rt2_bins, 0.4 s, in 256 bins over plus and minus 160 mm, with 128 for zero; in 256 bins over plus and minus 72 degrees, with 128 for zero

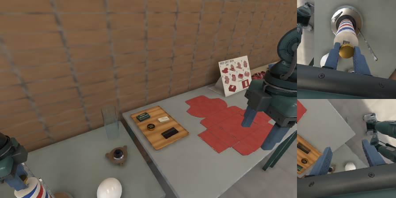R 330 -310 431, -1 0 -100, -100 9 1, 64. L 393 331 262, 0 0 -100, 93 38 0, 28. Base. Head -8 32. Camera 118 -12 686, 84 -12 -53, -14 -99 0

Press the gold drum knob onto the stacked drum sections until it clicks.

0 128 128 128 128 128 128 106 128 128 121 128 128 128 209 128 128 128 128 128
